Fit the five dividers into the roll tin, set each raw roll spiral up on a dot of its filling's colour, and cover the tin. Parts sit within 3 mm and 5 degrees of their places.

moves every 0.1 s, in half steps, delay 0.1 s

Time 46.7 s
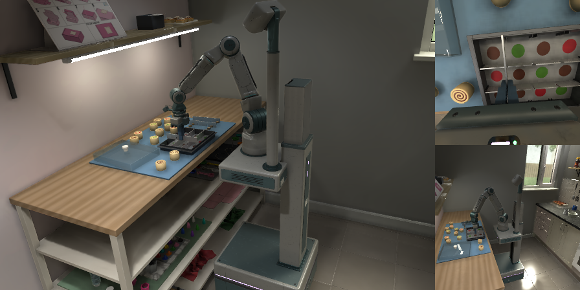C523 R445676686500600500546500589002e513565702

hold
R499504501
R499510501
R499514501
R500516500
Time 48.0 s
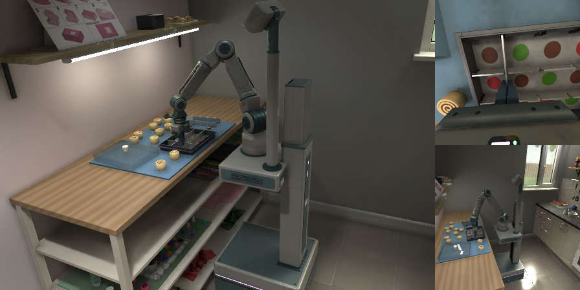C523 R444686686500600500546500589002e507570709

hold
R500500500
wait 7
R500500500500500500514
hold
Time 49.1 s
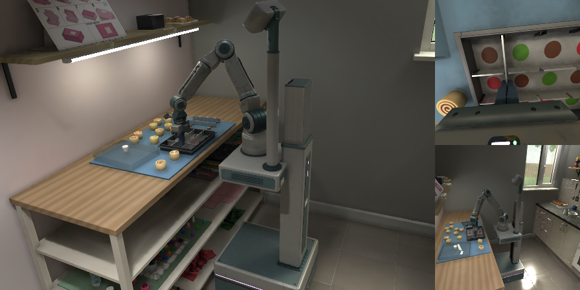C523 R444686686500600500546500589005e507570709

hold
R501500501
hold
hold
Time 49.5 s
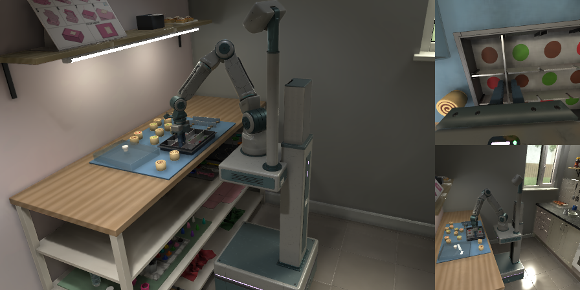C523 R444686686500600500546500589016e507570709

hold
R500478500
R501454507
R509436530
R518438560
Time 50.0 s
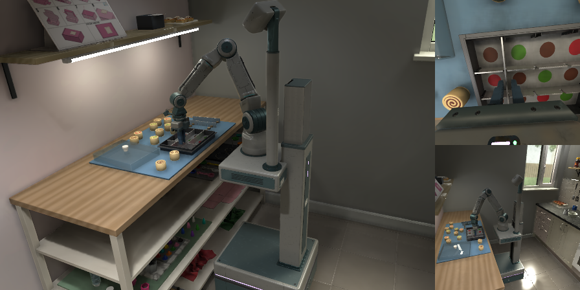C523 R445680687500600500546500589016e510569709

R528458589
R535484604
R537500613
R536502614e546508528
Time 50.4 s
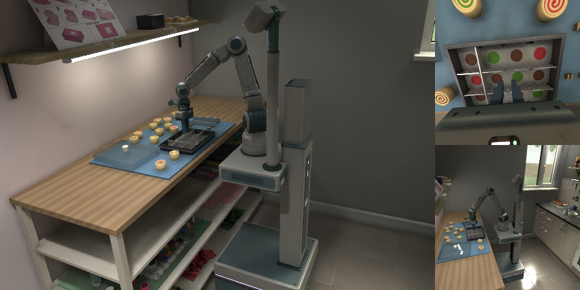C523 R452673708500600500546500589016e525567712

R536500614
R537500613
R537500616
R537500613
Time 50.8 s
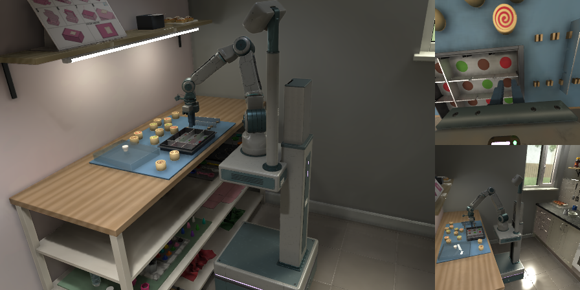C523 R459673730500600500546500589016e534570719

R536500612
R537502613
R536502612e526526533
R534502603
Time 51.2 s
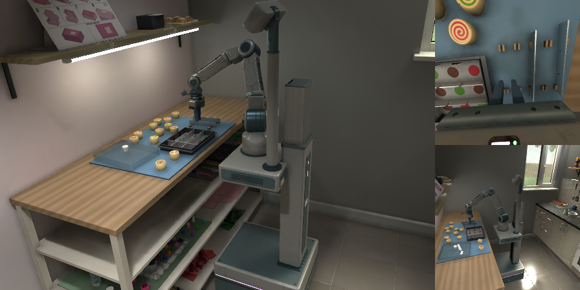C523 R467673753500600499546500589016e541575727

R524510576
R516520546
R506518521
hold
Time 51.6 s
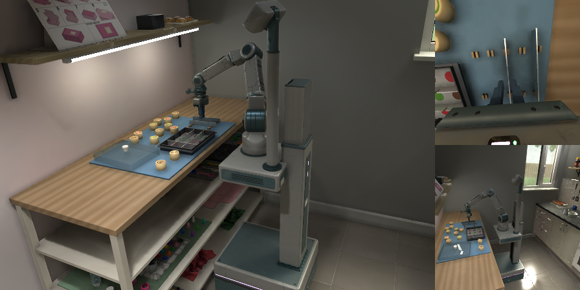C523 R471676764500600500546500589016e542580732

hold
hold
hold
R500514500
R500528500
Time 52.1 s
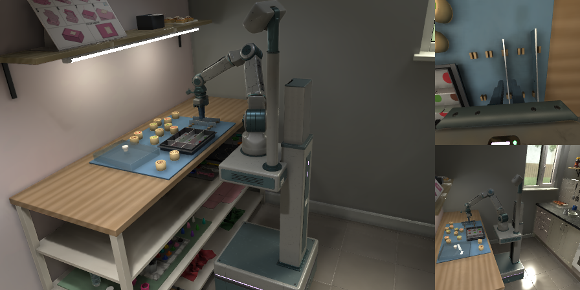C523 R470677764500600500546500589016e542580732

R501538499
R499538499
R499536499
R500530500
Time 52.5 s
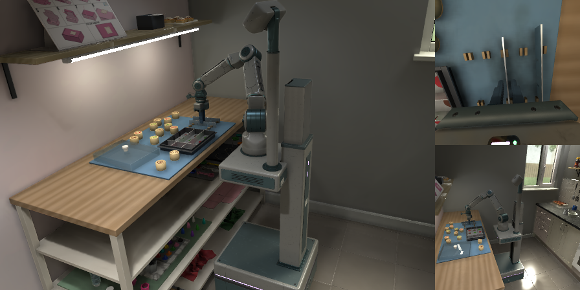C523 R470684764500600500546500589016e541583735

R501516499
hold
R500500500
R500500500500500500484
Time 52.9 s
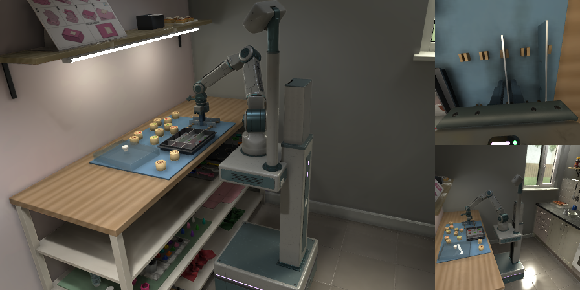C523 R471687764500600500546500589016e541584736

hold
hold
hold
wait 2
R500476500
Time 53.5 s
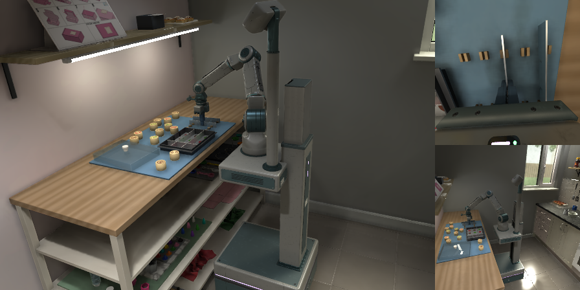C523 R471687764500600500546500589002e541584736

R499452499
R494428481
R489422459
R478442427e492452447
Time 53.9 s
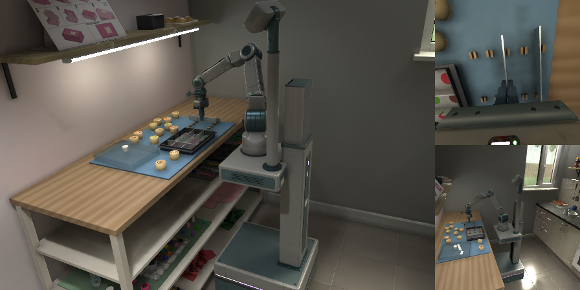C523 R470677762500600500546500589002e542580732

R472474400
R467496386
R465500384
R468500384
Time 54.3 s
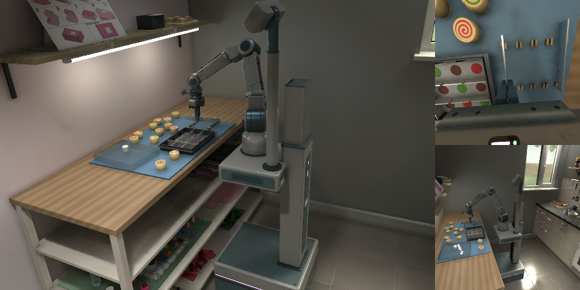C523 R464671742500600500546499589002e539572722

R467500386
R467500386
R467500386
R468502387e460484461
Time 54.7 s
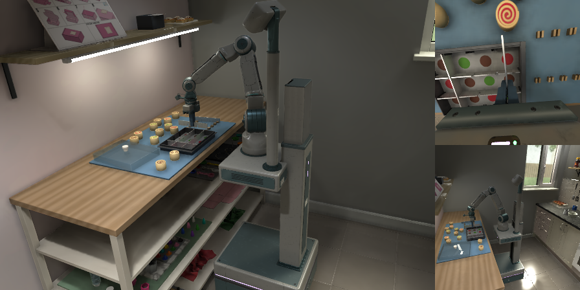C523 R456671717500600501546499589002e531566713

R471506396e459488465
R478518424
R487528457
R496522484
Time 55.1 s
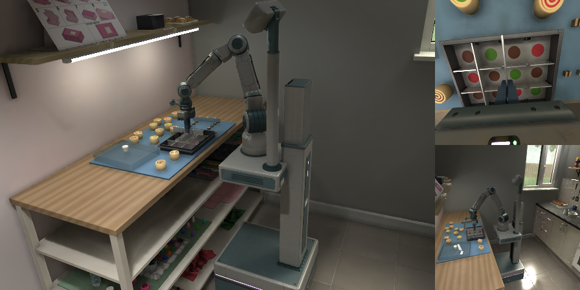C523 R452674701500600501546499589002e524565708

hold
hold
hold
hold
R500506500
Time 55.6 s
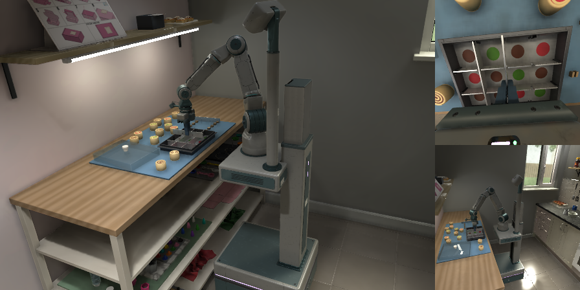C523 R452676700500600500546500589002e522566709

R500510500
R500514500
R500514500
R500520500
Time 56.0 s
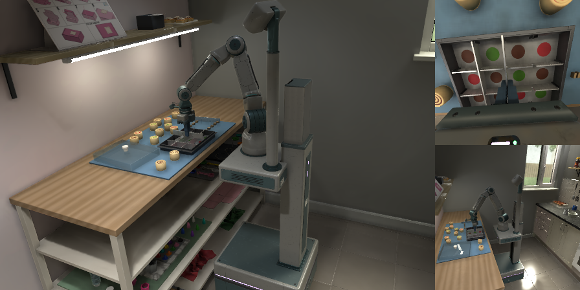C523 R452677700500600500546500589002e521566710

R500524500
R500526500
R500526500
R500524500
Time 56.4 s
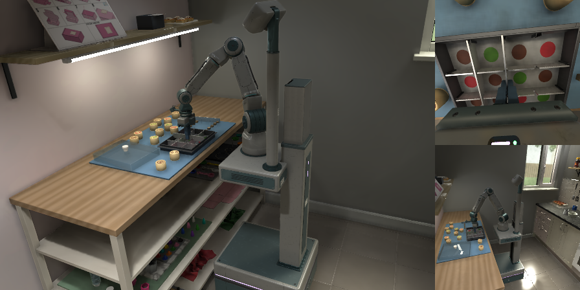C523 R452683700500600500546500589002e518569713

R500520500
hold
hold
hold
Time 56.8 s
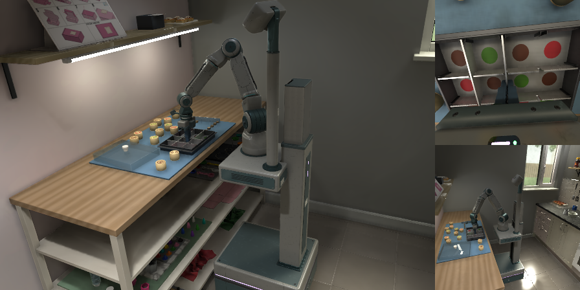C523 R452686700500600500546500589002e516569713

R501502501500500500514
R500500500
hold
hold
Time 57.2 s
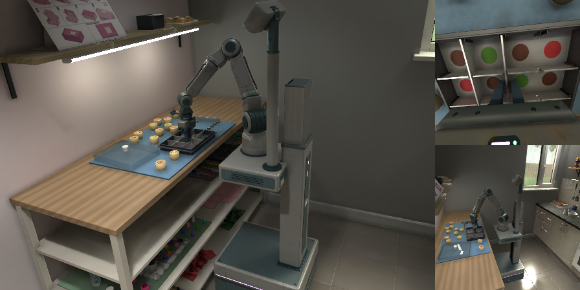C523 R452686700500600500547500589016e516570714

hold
hold
R500496503
R500476503
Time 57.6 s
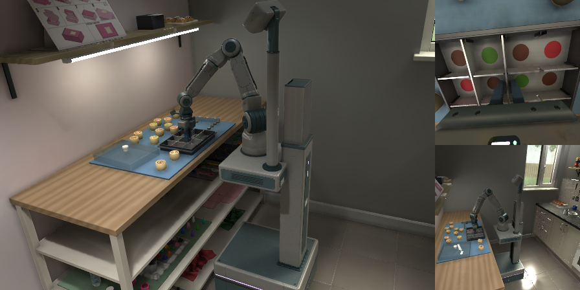C523 R452686700500600500546500589016e516570713

R501454507
R510438531
R519440564500498500500
R527460596
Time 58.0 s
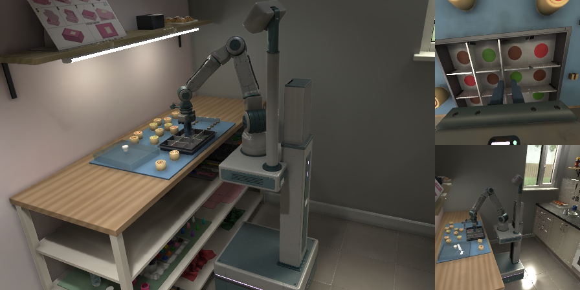C523 R454675706500600500546500589016e525566711

R530484611500496500500e549508526
R533500617e540516534
R534502619500496500500e538520538
R534500619
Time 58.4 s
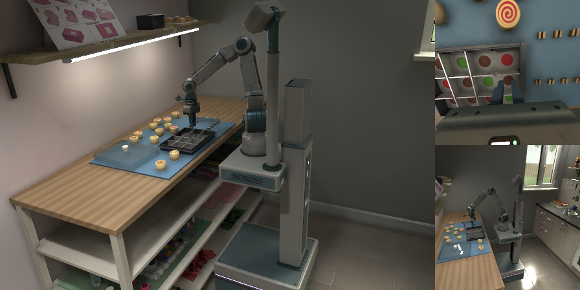C523 R460673729500600500544500590016e534569718

R534500619500498500500
R533500617500498500500
R536502617501496499500
R534500619
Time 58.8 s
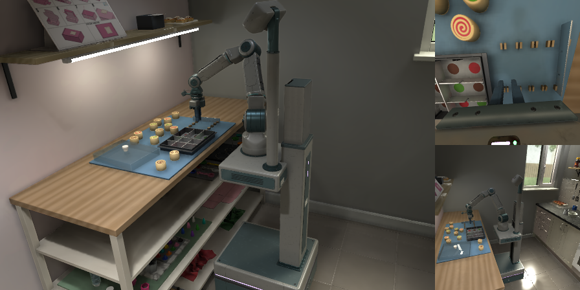C523 R467673752500600499542501591016e541575727

R533500617503498500500
R532500616501498501500e516536537
R531504606500496500500
R523514580
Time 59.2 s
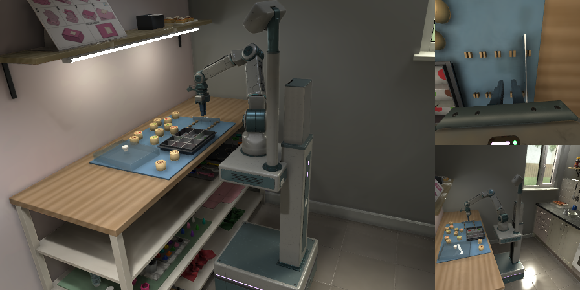C523 R473673773500600499541501591016e545581733

R514522550
R506516521
hold
hold
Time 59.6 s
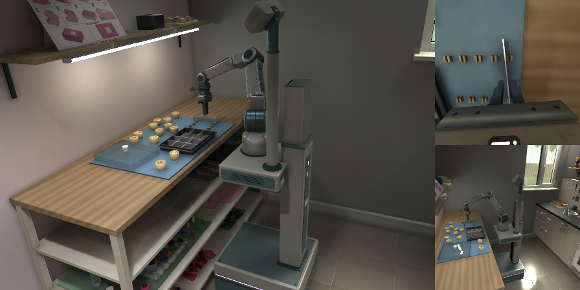C523 R476676782500600499540501592016e545587738

hold
hold
R478502509
R454504518
R423508532
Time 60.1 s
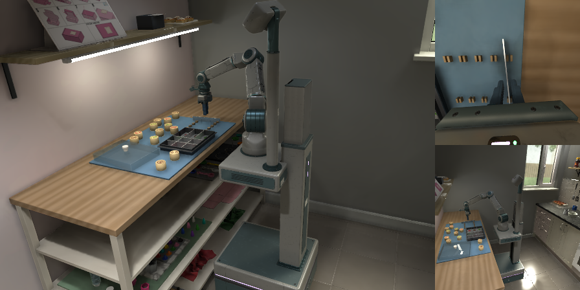C523 R475676782500600500540500592016e544587739

R411510537
R427524530501500501500
R457540518
R484544507
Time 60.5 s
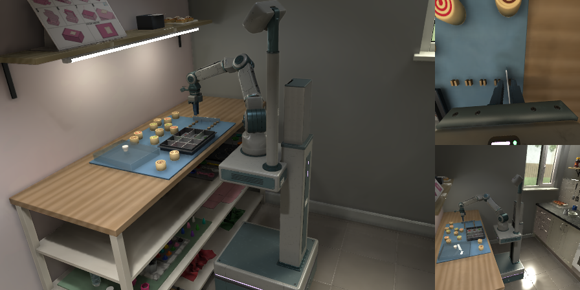C523 R459679789500600499540501592016e532596745

R496540501
R500526500
hold
hold
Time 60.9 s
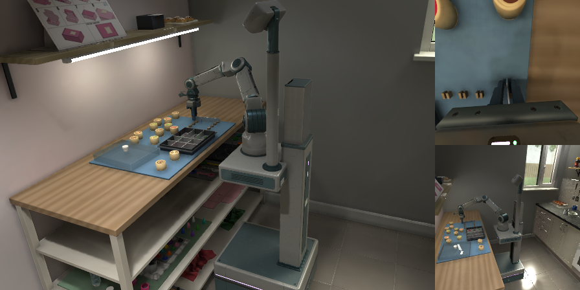C523 R458687790500600500540500592016e530601748

R499498499500500500484
hold
R500500500
hold
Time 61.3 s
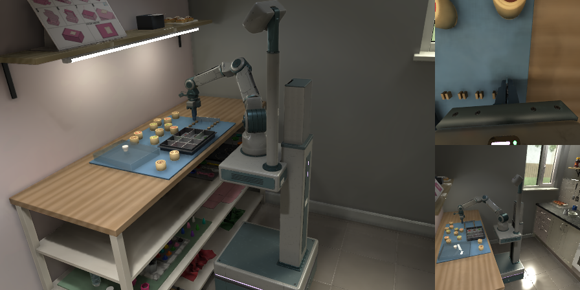C523 R458687790500600500540500592002e530601748

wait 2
R500496500
R499492499
R499486499
R500484497
R501488499
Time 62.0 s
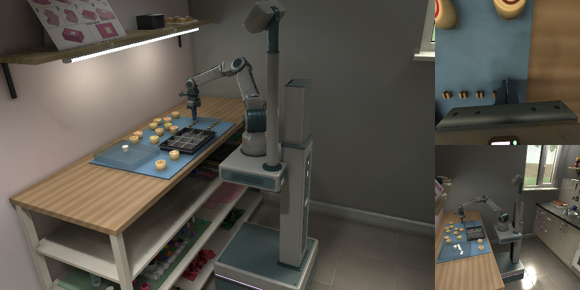C523 R457685790499600501540500592002e530600747

R501492499
R501492499
R501490499499500499500
R501490499
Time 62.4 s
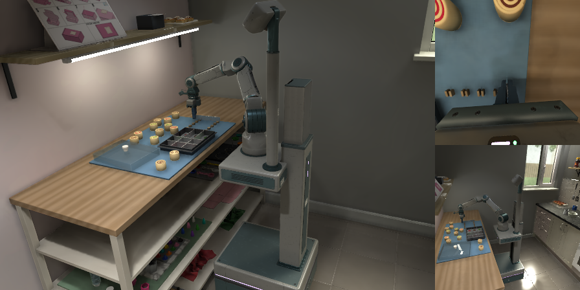C523 R457684790498600501540500592002e531599747

R501492499
R500494497500500497500
R499494499
hold
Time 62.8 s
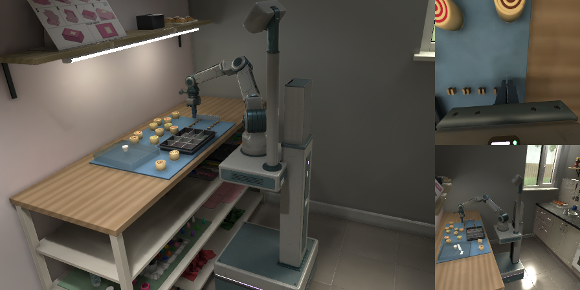C523 R458682789499600500540500592002e531599747

R501498501
hold
hold
R503502503503502506500
R504504504505504514500
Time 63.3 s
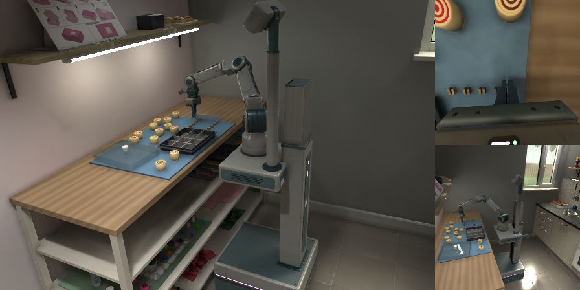C523 R457682789499600501539500592002e530598746

R507502507505506514500
R504502507504506510500
hold
R500504503
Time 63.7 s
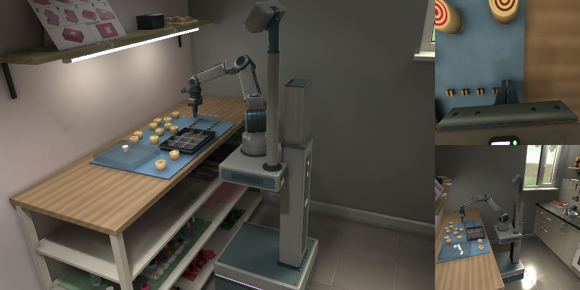C523 R459682791492600504543500590002e535597746

hold
hold
hold
hold
R500502500499500499510
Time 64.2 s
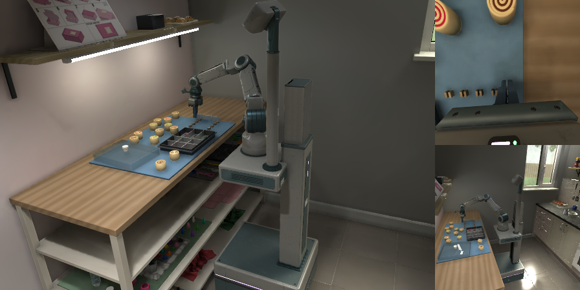C523 R459683791491600504543500590002e535597746

R500502500499500499508
hold
hold
R504500499
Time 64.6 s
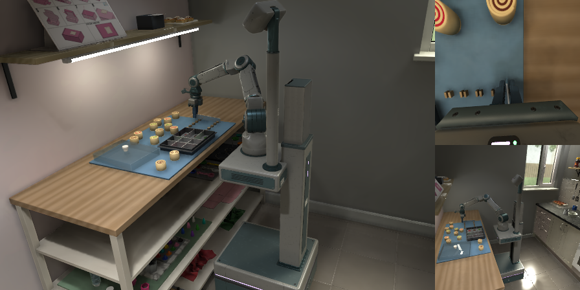C523 R459683791492600504543500590010e535598746

R520502489
R542502480
R565502470
R576502464
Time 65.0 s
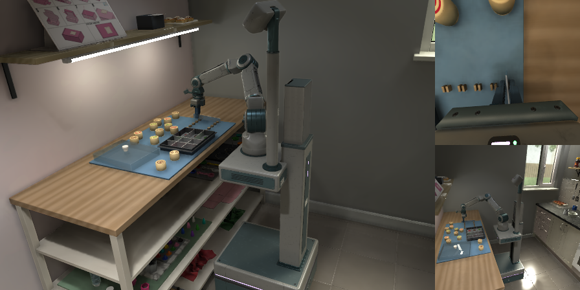C523 R466683788492600504543500590010e541594744

R568502467
R550500475
R529500487
hold
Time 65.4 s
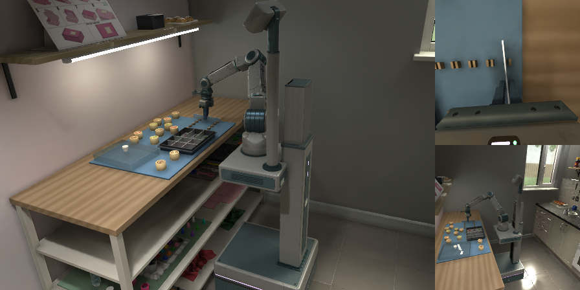C523 R476684783492600504543500590010e549590740

hold
R497500500500500500490
hold
hold
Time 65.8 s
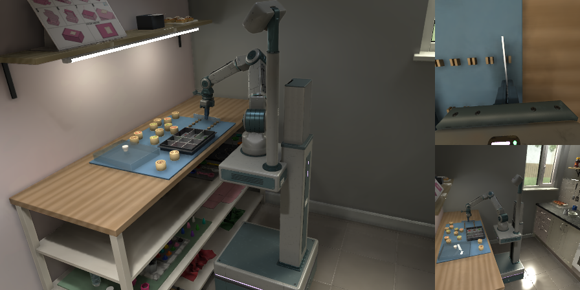C523 R477684782492600504543500590002e550589740

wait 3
R500482500
R500460497
R498436486
R493430469500502497500e497456462
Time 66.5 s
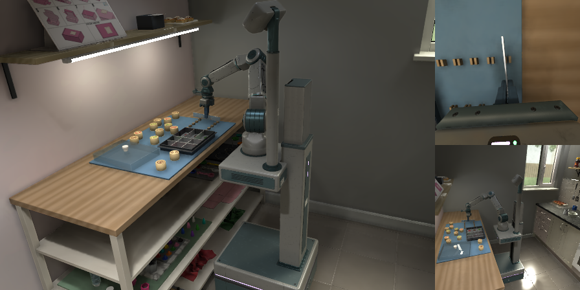C523 R477679782492600504543500590002e551586737

R484450439e487452457
R476478410499502496500
R474498393497500497500
R474500393497500497500
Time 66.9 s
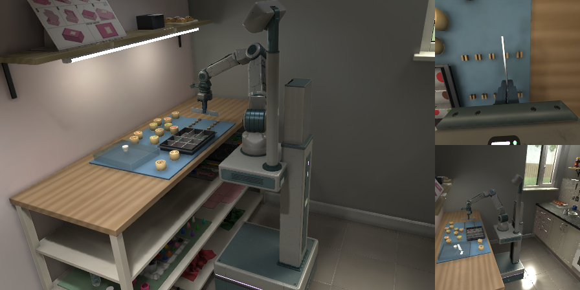C523 R473670768494600504544499590002e548577728

R474500393496502496500
R474500393
R472500394497502497500
R474500393497502497500
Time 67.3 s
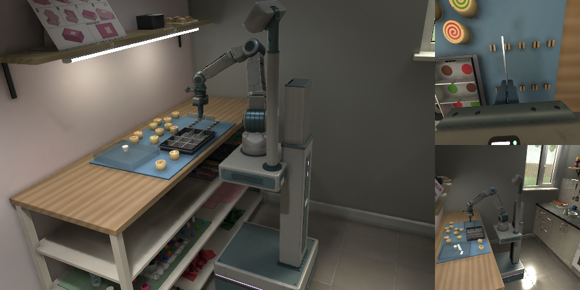C523 R468671747496600502545500589002e543571721

R472498394497500497500
R472500394497500497500
R473504399497500497500e461480465
R476510407497502497500
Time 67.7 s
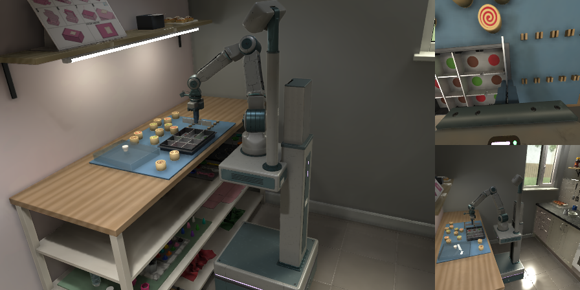C523 R462671726498600501546500589002e536566714

R485518434497502497500
R493526463
R498520489
hold
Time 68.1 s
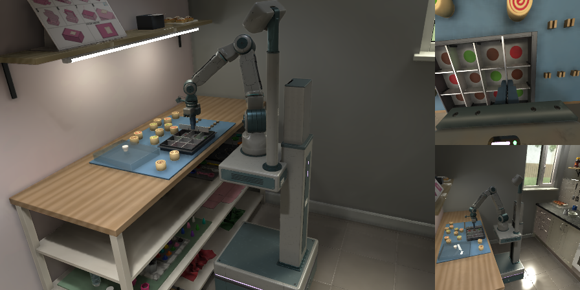C523 R459675714500600500547500588002e531566713

hold
hold
hold
R500504500501500499500
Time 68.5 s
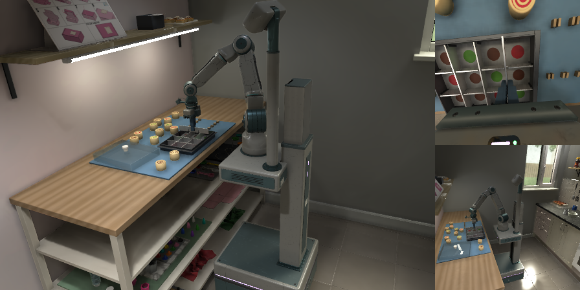C523 R459675714500600500547500588002e531566713

R501508501
R500512500
R500514500
R500518500
